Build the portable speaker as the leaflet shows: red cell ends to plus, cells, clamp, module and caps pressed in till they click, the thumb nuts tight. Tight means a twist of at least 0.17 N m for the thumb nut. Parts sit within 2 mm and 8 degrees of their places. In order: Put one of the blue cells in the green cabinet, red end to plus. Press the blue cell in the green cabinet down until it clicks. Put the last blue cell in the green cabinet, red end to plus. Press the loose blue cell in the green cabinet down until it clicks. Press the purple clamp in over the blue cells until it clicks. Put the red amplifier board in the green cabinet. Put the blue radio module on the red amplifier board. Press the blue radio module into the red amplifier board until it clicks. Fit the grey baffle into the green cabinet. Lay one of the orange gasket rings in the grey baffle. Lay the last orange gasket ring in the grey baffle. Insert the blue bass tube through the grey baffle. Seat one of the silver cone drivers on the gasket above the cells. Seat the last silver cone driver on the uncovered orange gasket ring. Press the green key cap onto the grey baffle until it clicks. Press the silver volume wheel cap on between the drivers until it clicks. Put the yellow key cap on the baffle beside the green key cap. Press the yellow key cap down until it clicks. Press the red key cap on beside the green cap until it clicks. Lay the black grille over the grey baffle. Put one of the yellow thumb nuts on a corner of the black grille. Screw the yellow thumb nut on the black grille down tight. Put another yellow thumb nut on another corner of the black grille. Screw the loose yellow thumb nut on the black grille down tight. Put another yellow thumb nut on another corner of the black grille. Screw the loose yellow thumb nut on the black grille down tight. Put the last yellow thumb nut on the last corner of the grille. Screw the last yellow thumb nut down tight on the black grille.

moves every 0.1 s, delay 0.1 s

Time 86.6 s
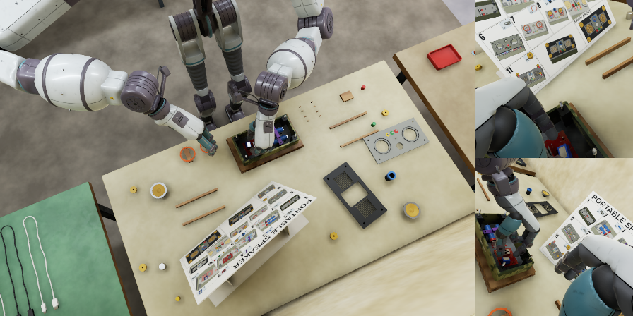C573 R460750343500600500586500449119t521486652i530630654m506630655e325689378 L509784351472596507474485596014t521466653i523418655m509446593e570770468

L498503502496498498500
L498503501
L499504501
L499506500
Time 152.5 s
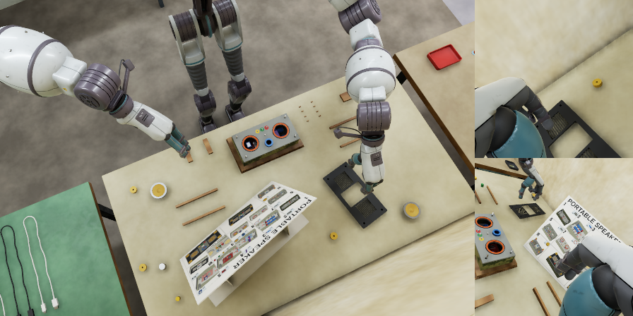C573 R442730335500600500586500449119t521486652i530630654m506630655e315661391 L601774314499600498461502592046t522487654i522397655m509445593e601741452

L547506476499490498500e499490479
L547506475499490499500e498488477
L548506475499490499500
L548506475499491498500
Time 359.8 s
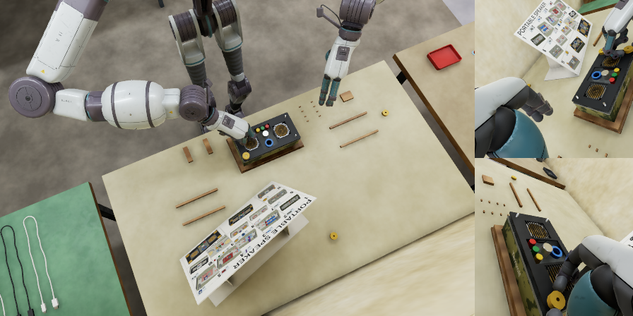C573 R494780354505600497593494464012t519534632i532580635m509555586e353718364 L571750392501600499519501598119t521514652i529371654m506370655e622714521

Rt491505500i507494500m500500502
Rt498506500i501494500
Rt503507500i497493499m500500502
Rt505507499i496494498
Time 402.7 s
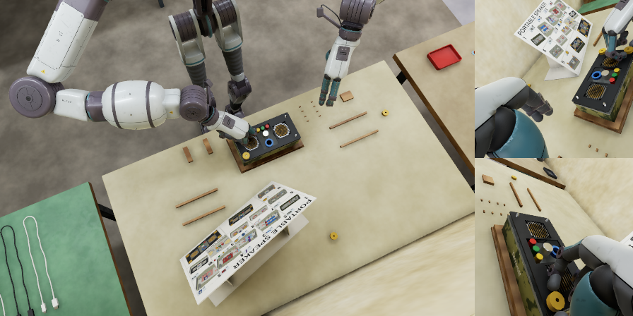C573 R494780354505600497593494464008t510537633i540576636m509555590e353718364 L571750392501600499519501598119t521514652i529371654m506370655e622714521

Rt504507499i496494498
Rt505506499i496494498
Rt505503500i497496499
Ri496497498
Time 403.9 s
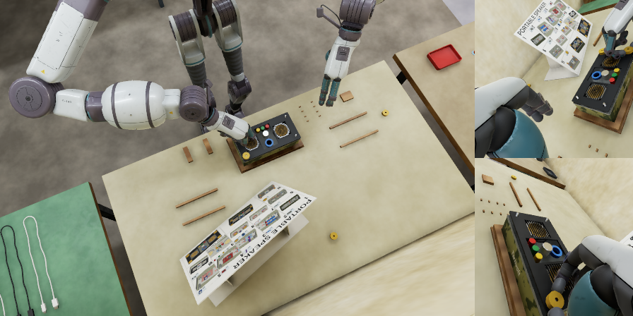C573 R494780353505600497593494464008t523537633i527576636m509555590e353718364 L570750392501600499519500598119t521514652i529371654m506370655e622714521

Rt501497500i500505500
Rt500497500i502504500
Rt494499500i506502500
Rt489501500i511498500
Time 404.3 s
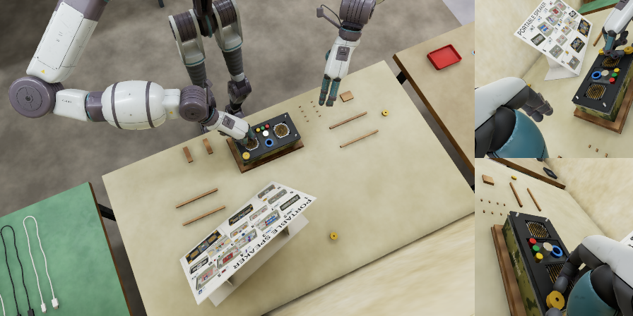C573 R494780354505600497593494464013t524534633i527580635m509555590e353718364 L570750392501600499519501598119t521514652i529371654m506370655e622714521

Rt486504500i512495500
Rt490505500i508494500
Rt497506499i503494499
Rt503506499i498493499
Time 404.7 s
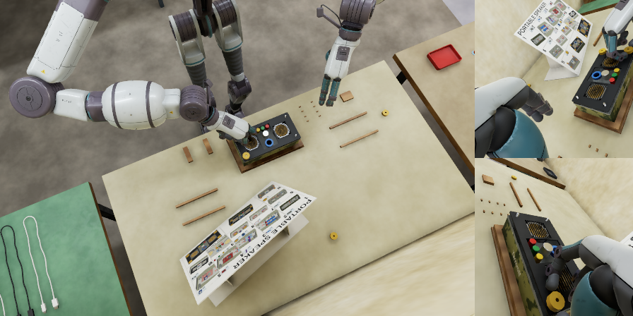C573 R494780354505600496593494464006t509538633i541575635m509555590e353718364 L571750392501600499519501598119t521514652i529371654m506370655e622714521

Rt505507499i496493498
Rt504504500
Rt504503500i496497499
Rt505502499
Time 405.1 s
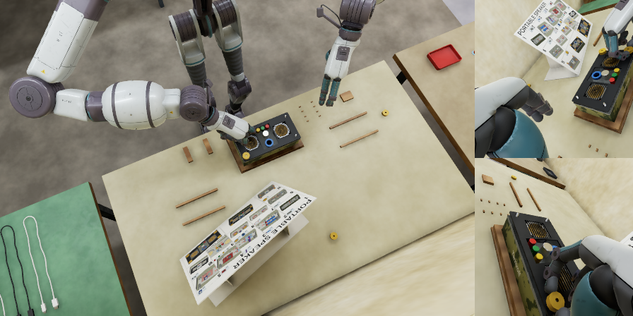C573 R494780353505600496593494464001t511542633i539571635m509555590e353718364 L571750392501600499519501598119t521514652i529371654m506370655e622714521

Rt507501499i495498498
Rt508501499i494498498
Rt509501499i494498498
Rt509502498i494498498
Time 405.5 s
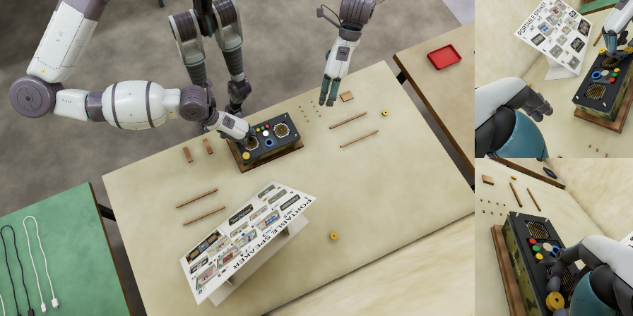C573 R494780353505600496593494464004t515539633i535574636m509555590e353718364 L571750392501600499519500598119t521514652i529371654m506370655e622714521

Rt508503498i495497498
Rt506503498
Rt503499500i498501500
Rt502497500i499504500
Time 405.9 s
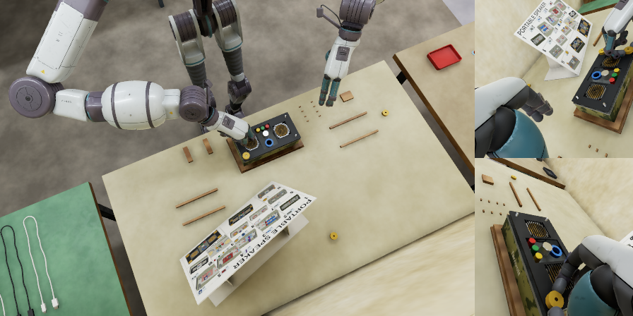C573 R494780353505600497593494464008t523537633i527577636m509555590e352718364 L570750392501600499519500598119t521514652i529371654m506370655e622714521

Rt501497500i500505500
Rt497498500i504503500
Rt491500500i509499500
Rt487503500i513495500
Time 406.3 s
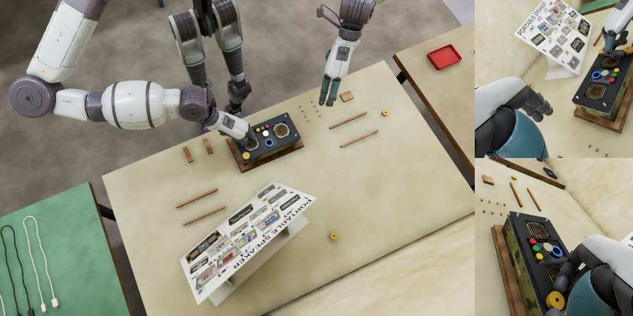C573 R494780354505600497593494464013t523534633i528581636m509555590e353718364 L571750392501600499519501598119t521514652i529371654m506370655e622714521

Rt488505500i511494500
Rt494505500i505494499
Rt500506499i499494499
Rt504507499i495493499
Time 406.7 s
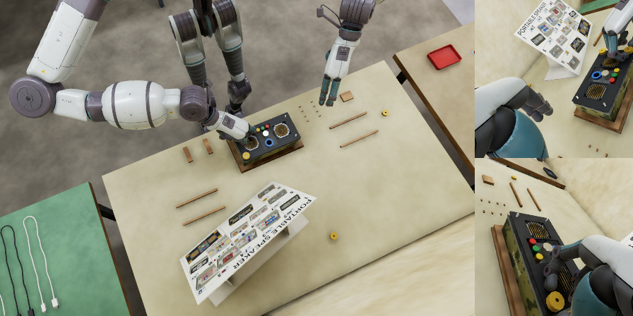C573 R494780354505600497593494464006t509538633i542575635m509555590e353718364 L571750392501600499519501598119t521514652i529371654m506370655e622714521

Rt505505499
Ri497497499
Rt505502499i497497498
Rt506501499i496498498
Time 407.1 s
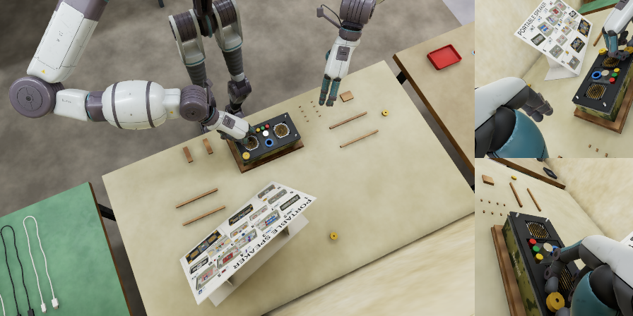C573 R494780354505600496593494464001t511542633i538572636m509555590e353718364 L571750392501600499519501598119t521514652i529371654m506370655e622714521

Rt507501499i494499498
Rt508501499i494499498
Rt509502499i494498498
Rt509502499i495497498
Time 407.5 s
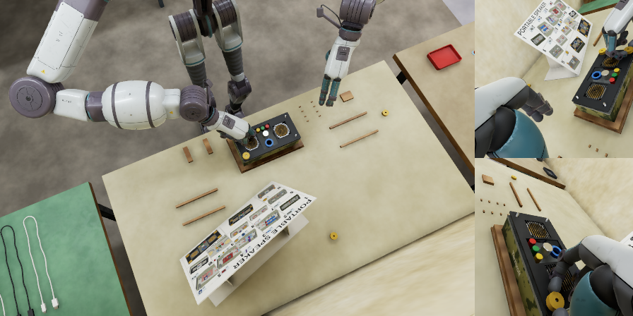C573 R494780353505600497593494464005t516539633i533575636m509555590e353718364 L571750392501600499519500598119t521514652i529371654m506370655e622714521

Ri496496498
Rt504499499i497500499
Rt503498499i499503499
Rt502497499i500505499
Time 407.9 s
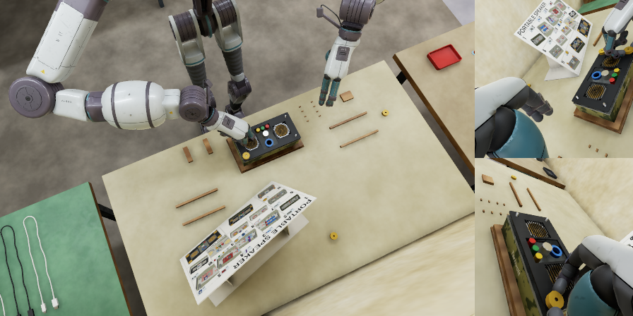C573 R494780353505600497593494464009t523536633i526577635m509555590e352718364 L570750392501600499519500598119t521514652i529371654m506370655e622714521

Rt499498500i502504500
Rt493500500i507501500
Rt487502500i511497500
Rt486504500i512494500
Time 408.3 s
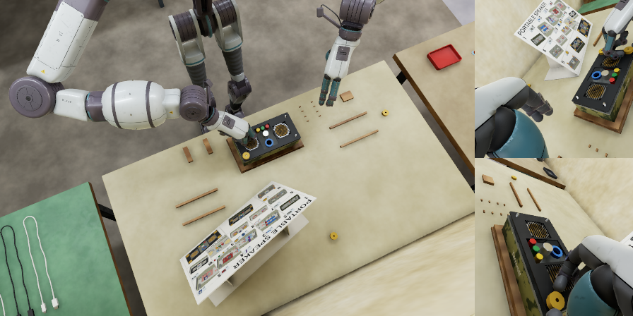C573 R494780354505600496593494464013t520534633i532581635m509555590e353718364 L571750392501600499519501598119t521514652i529371654m506370655e622714521

Rt491505500i507494500
Rt498506500i502494500
Rt503507499i497493499
Rt505507499i496493498
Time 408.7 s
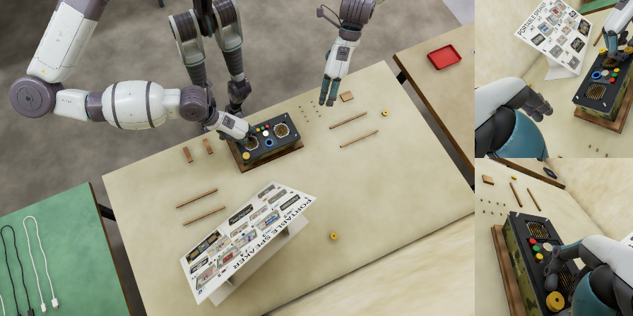C573 R494780354505600496593494464003t509540633i540573635m509555590e353718364 L571750392501600499519501598119t521514652i529371654m506370655e622714521

Rt505504500i497496499
Rt505502499i496497498
Rt506501499
Rt507501499i495498498
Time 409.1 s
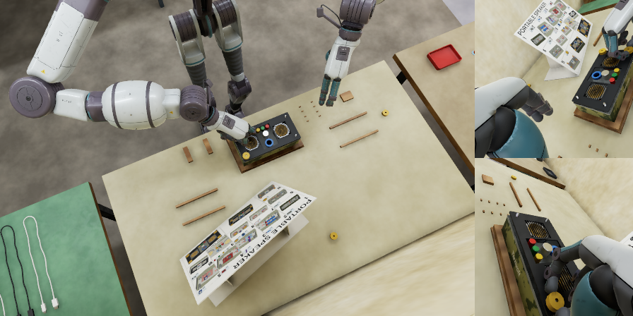C573 R494780353505600496593494464001t512542633i538572636m509555590e353718364 L571750392501600499519501598119t521514652i529371654m506370655e622714521

Rt508501499i494498498
Rt509501499i494498498
Rt509502499i494497498
Rt508503498i495497498
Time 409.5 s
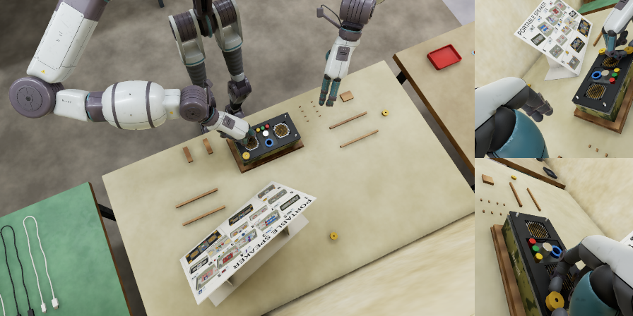C573 R494780353505600497593494464007t519538633i531576636m509555590e353718364 L571750392501600499519500598119t521514652i529371654m506370655e622714521

hold
Rt503499500i498501500
Rt502497500i500504500
Rt500497500i501504500
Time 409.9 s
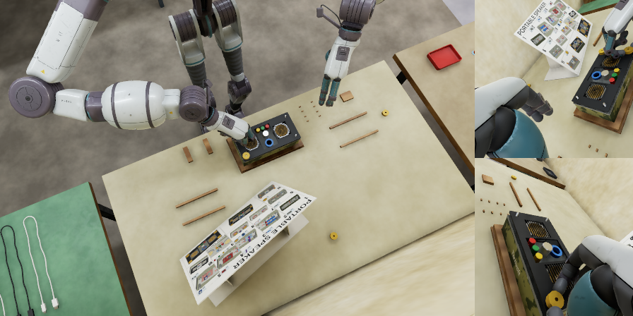C573 R494780353505600497593494464009t524536633i526578636m509555590e352718364 L570750392501600499519500598119t521514652i529371654m506370655e622714521

Rt495498499i505502499
Rt489501500i510499500
Rt486503500i512495500
Rt489505500i509494500
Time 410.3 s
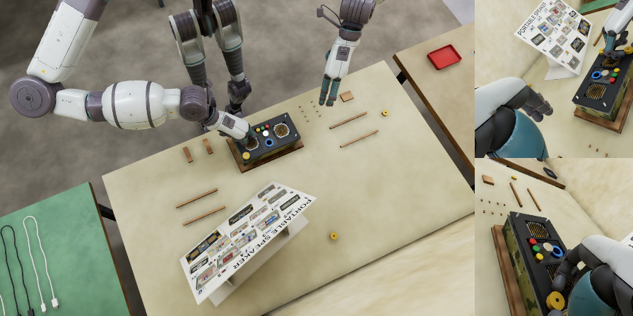C573 R494780354505600497593494464012t516535633i535580635m509555590e353718364 L571750392501600499519501598119t521514652i529371654m506370655e622714521

Rt496505499i504494499
Rt502506499i499494499
Rt505507499i496493499
Rt505505500i496495499
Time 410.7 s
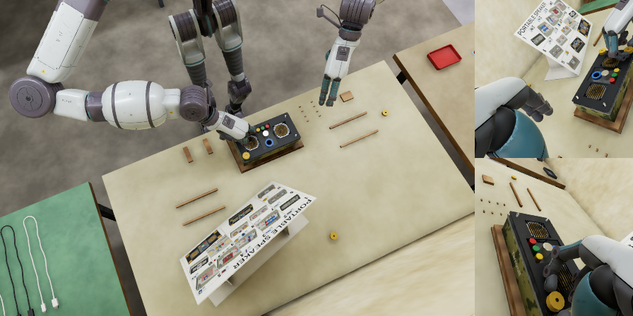C573 R494780354505600496593494464002t511541632i540572635m509555590e353718364 L571750392501600499519501598119t521514652i529371654m506370655e622714521

Rt504503500
R500501500t505502499i496498498
Rt506501499i495498498
Rt507501499i494499498
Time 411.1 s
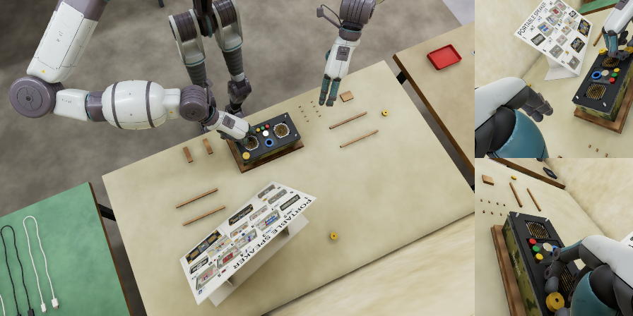C573 R494780354505600496593494464001t512541633i538572635m509555590e353718364 L571750392501600499519501598119t521514652i529371654m506370655e622714521

Rt508501499i494498498
Rt509502499i494498498
Rt509503499i495497498
hold
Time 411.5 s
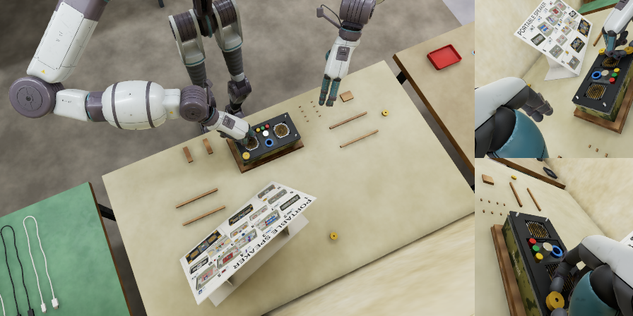C573 R494780353505600497593494464007t520538633i529576636m509555590e353718364 L570750392501600499519500598119t521514652i529371654m506370655e622714521

Rt504499500i498501500
Rt502498500i499504500
Rt502497500i500505500
Rt498498500i503503500
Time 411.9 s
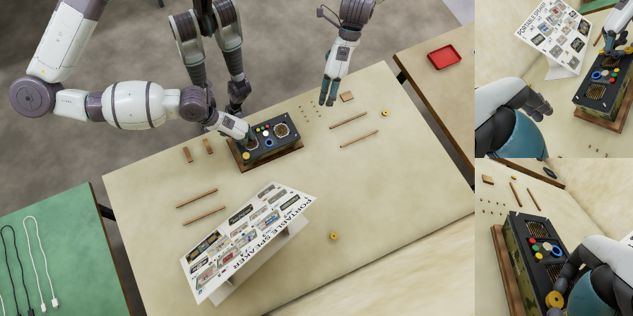C573 R494780353505600497593494464009t523536633i527578635m509555590e353718364 L570750392501600499519500598119t521514652i529371654m506370655e622714521

Rt492499500i508500500
Rt487502500i512496500
Rt487504500i511494500
Rt493505500i506494500
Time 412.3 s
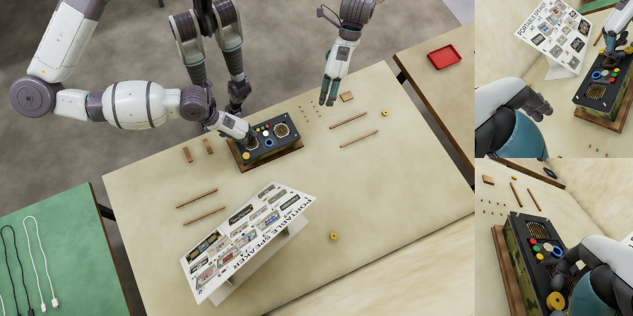C573 R494780354505600497593494464011t516535633i535579635m509555590e353718364 L571750392501600499519501598119t521514652i529371654m506370655e622714521

Rt500506499i501494499
Rt504507499i497494499
Rt505506499i496494499
Rt504503500i496496499
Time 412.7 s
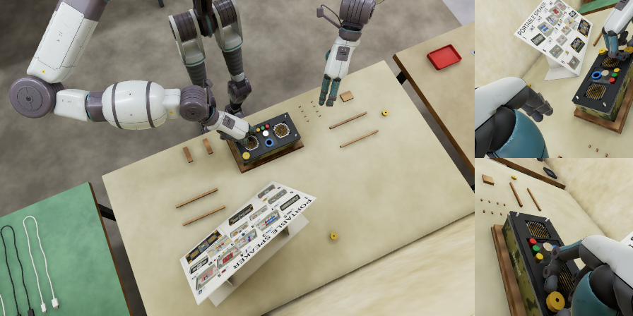C573 R494780354505600497593494464001t511542632i540572635m509555590e353718364 L571750392501600499519501598119t521514652i529371654m506370655e622714521

Rt505502499i496497498
Rt507502499i496498498
Rt508501499i495498498
Rt509501499i494498498
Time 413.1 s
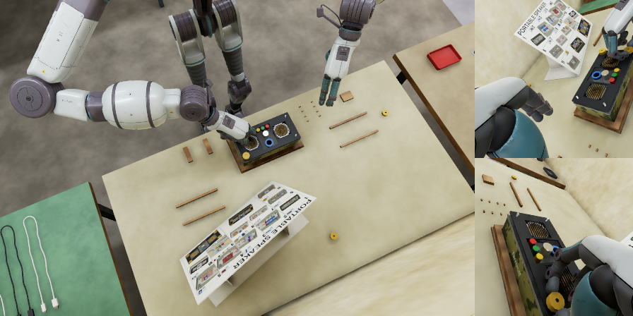C573 R494780353505600496593494464003t512541633i537573635m509555590e353718364 L571750392501600499519500598119t521514652i529371654m506370655e622714521

Rt511501499i494498498
Rt511501499i494498498
Rt511502499
Rt510502499i497498499
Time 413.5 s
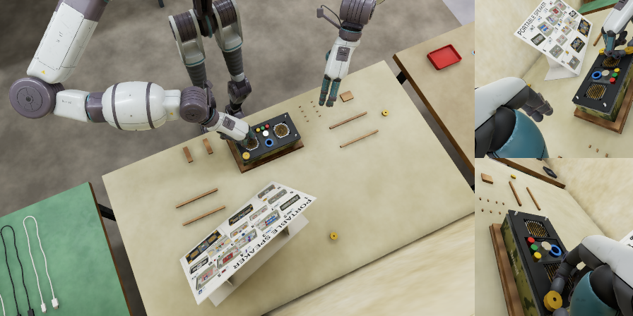C573 R494781352505600496593494464005t516539632i530575635m509555590e353718363 L571750392501600499519500598119t521514652i529371654m506370655e622714521

Rt508500500i499500500
Rt507497500i499504500
Rt508495500i500507501
Rt505497499
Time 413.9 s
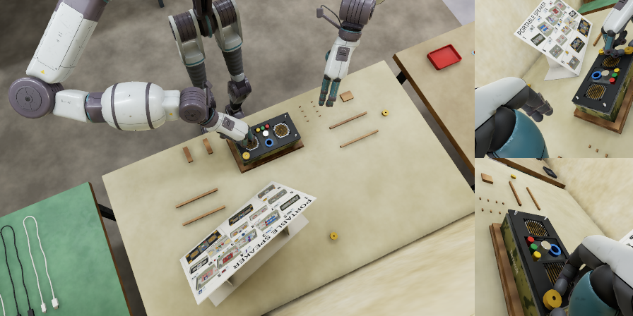C573 R494781352505600496593494464008t519537633i527576635m509555590e352717363 L570750392501600499519500598119t521514652i529371654m506370655e622714521

hold
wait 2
Rt501500500
Ri499501500m500500501
Rt503500500i499503500m500500503
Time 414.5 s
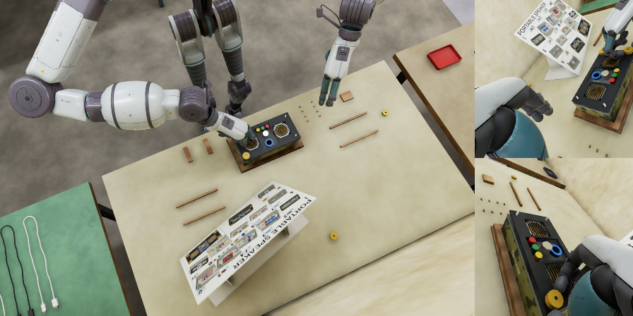C573 R494781353505600496593494464014t521533633i527581635m509555590e352717364 L570750392501600499519500598119t521514652i529371654m506370655e622714521

Rt504500500
R502499502501501501500
R503498503502501504500t505500500
R504497503502500505500t505501500
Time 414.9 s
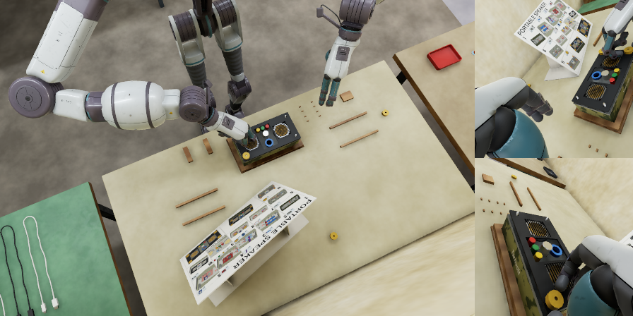C573 R494780353504600497593495464016t522533633i526583635m509555593e353718363 L570750392501600499519500598119t521514652i529371654m506370655e622714521

Rt502501500
Rt499500500
R499500501
hold
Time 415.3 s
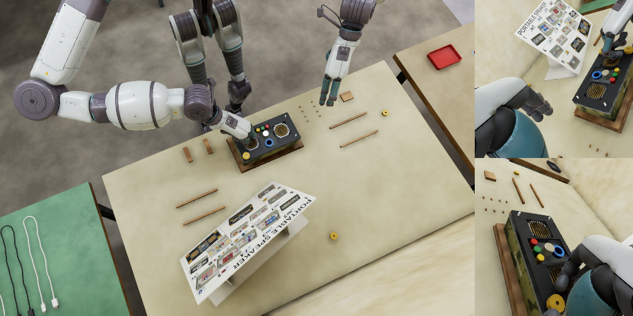C573 R495780354500600499593500464016t525533633i526583635m509555593e356718361 L571750392501600499519501598119t521514652i529371654m506370655e622714521

Rt499500500i500497501
Ri500496501
Ri500495500
Ri501494500
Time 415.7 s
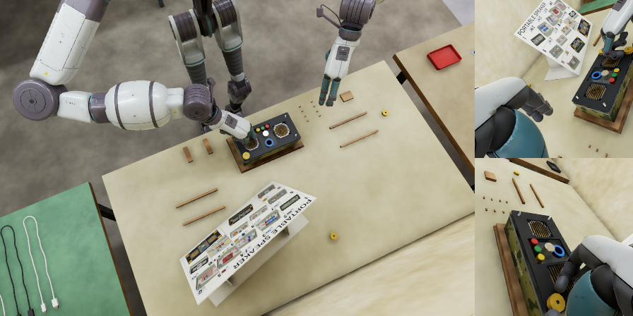C573 R494780354500600499593500464014t524533633i526580636m509555593e355718362 L571750392501600499519501598119t521514652i529371654m506370655e622714521

Ri501494500
Ri501495500
Rt500503499i500498498
Rt501510497i501492495m500500497
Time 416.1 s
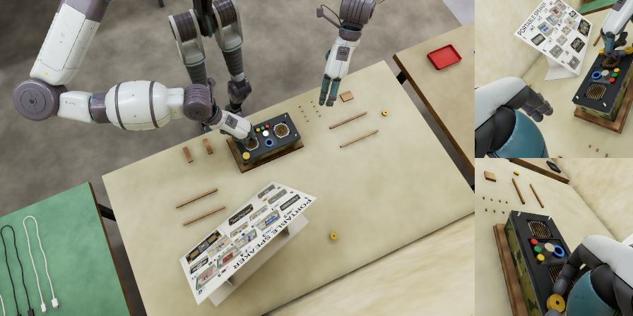C573 R495780354500600499593500464011t524533633i527576636m509555593e356718361 L571750392501600499519501598119t521514652i529371654m506370655e622714521

Rt502517493i503486491m500499496
Rt502520491i504482489
Rt502519492m500500496
Rt502516493i501483491m500500496
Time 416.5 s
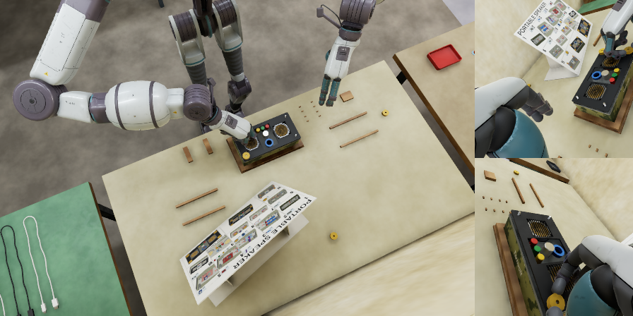C573 R494780354500600499593500464007t524537632i530575635m509554589e355718362 L570750392501600499519501598119t521514652i529371654m506370655e622714521

R500500501501504500500t503515494i498484492m500500496
R500500500501511500500m500500496
R499500499500517500500t502511496i502487494m500500496
R499500500499519500500i502488494m500500496
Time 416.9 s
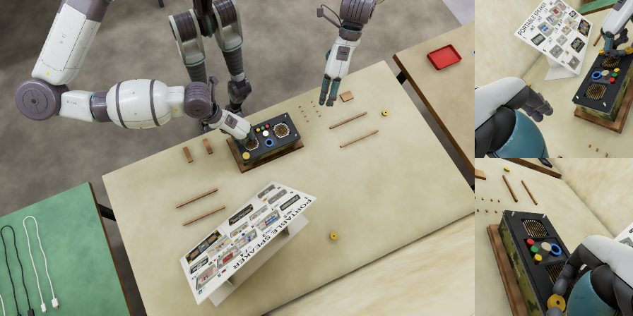C573 R494780354500600500587500451008t524537633i526575636m509554583e356721363 L571750392501600499519501598119t521514652i529371654m506370655e622714521

R499500500499519500500t503513495i503486493m500500496
R500500500500519500500t503515493i503484491m500501497
R500500500500519500500t503517492i504482490e511515504
R500500501499518500500t503519491i504481489m500501499
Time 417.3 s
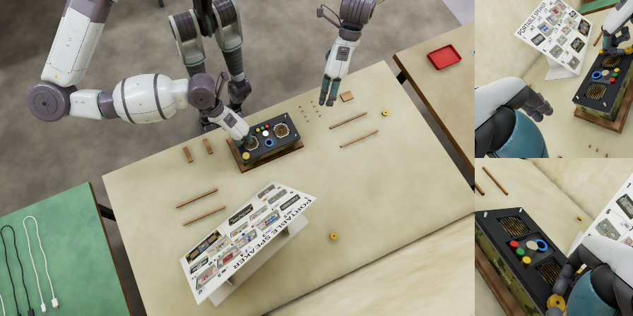C573 R494780354500600500572500431008t524537633i526575636m509555579e359727365 L571750392501600499519501598119t521514652i529371654m506370655e622714521

R500500501499518500500t503520491i503480488
R500500502500518500500t504522490i500479487m500501500
R500500501500519501500
R500500501500519501500
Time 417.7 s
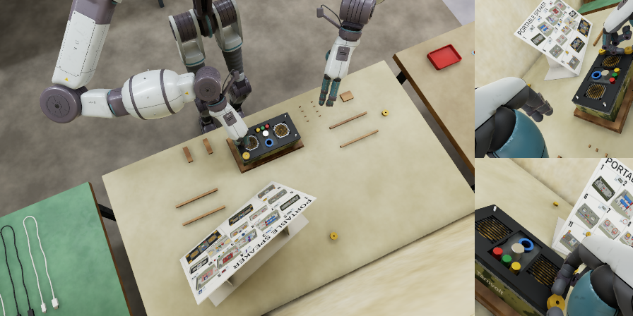C573 R494780354501600500551499414008t523537633i527575636m509556578e364734368 L571750392501600499519500598119t521514652i529371654m506370655e622714521

R500500501499518501500e520518502
R500500501499518500500
R500500501500519500500
R500500502500519501500
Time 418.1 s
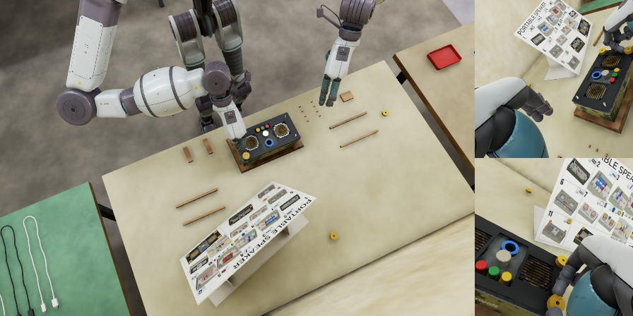C573 R494780354501600500525499403008t524537633i526575636m509556579e372742370 L571750392501600499519500598119t521514652i529371654m506370655e622714521

R500500502499514501500
hold
hold
R500500501500500500500
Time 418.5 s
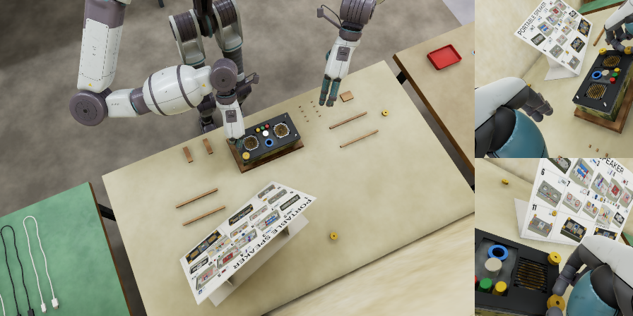C573 R493780355500600499508499400008t524537633i526575636m509556579e378748372 L571750392501600499519500598119t521514652i529371654m506370655e622714521

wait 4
Rt502511495i502488494
Rt499500500i500499500
Rt500499500i500501500
Rt500499500
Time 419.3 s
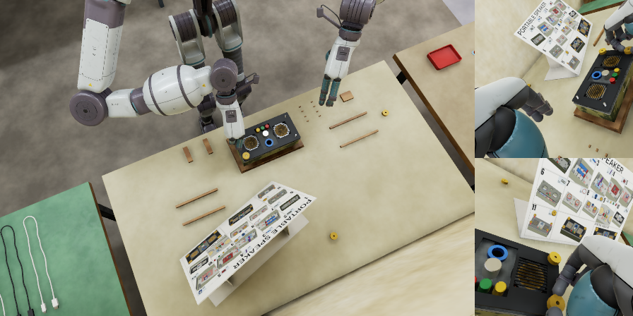C573 R493780355501600499508499400009t524536633i526576637m509556579e378748372 L571750392501600499519500598119t521514652i529371654m506370655e622714521

Rt500499500i500500499
Rt500498500i500500499
Rt500494500i499504499m500500501
Ri499507499m500499506
Rt500499500i499507499m500500507
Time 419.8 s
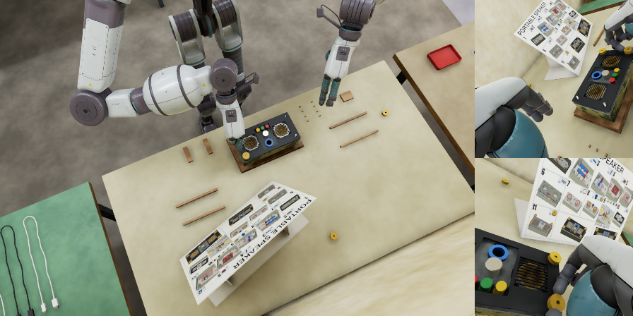C573 R493780355500600499508499400014t524533633i526579636m509556579e378748372 L571750392501600499519500598119t521514652i529371654m506370655e622714521

Rt501502500i500502500m500500507
Rt501503500i500499500m500500507
Rm500499506
R500499500m500499505
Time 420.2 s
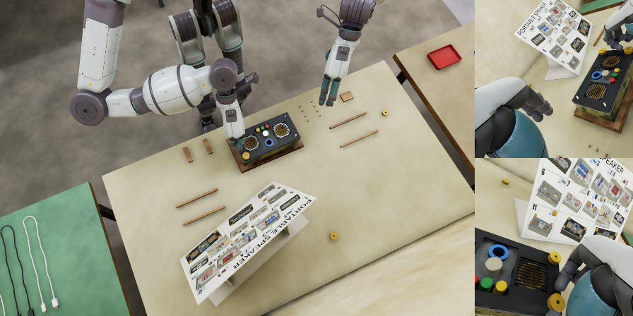C573 R493780355501600499508499400017t524532633i525584636m509555588e378748372 L571750392501600499519501598119t521514652i529371654m506370655e622714521

Rt500501500
hold
hold
R500501500500492501500
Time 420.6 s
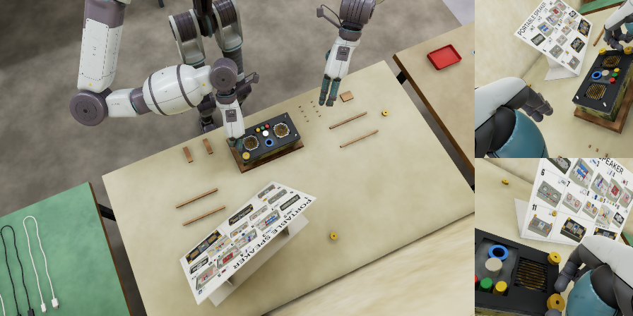C573 R493779355501600499508499400014t524534633i526583635m509554593e378748372 L571750392501600499519501598119t521514652i529371654m506370655e622714521

R499502500500485501500e483484493
R499502500501482500500
R499501500501481499500
R499500500500481499500
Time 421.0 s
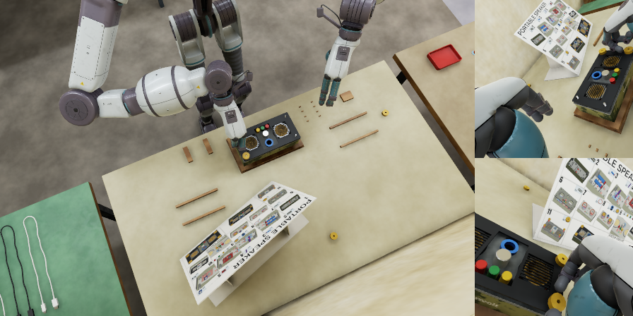C573 R493780355499600500529500404014t524534633i526583635m509554593e373743370 L571750392501600499519501598119t521514652i529371654m506370655e622714521

R500500499500481500500
R500500499501481500500
R500500499501482499500
R500501499501482499500e482479494
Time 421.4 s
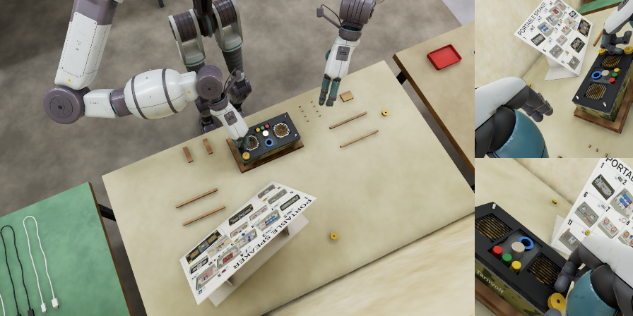C573 R494780355499600499557500418014t524534633i526583635m509554593e364734367 L571750392501600499519501598119t521514652i529371654m506370655e622714521

R500500500501483499500
R500500499501489499500
hold
R500500500
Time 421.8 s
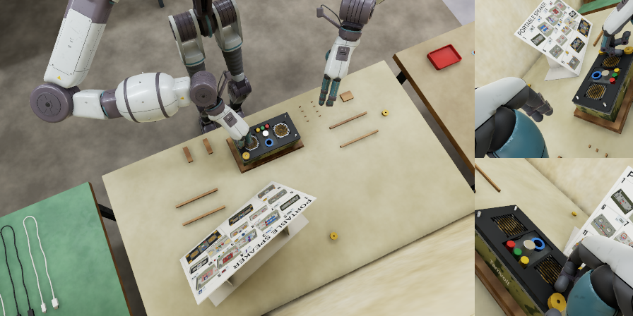C573 R494780354500600500570500429014t524534633i526583635m509554593e360728366 L570750392501600499519501598119t521514652i529371654m506370655e622714521

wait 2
Rt499501500i500498500
Rt500504500i501495500
Ri501495500
Rt500501500i501495500
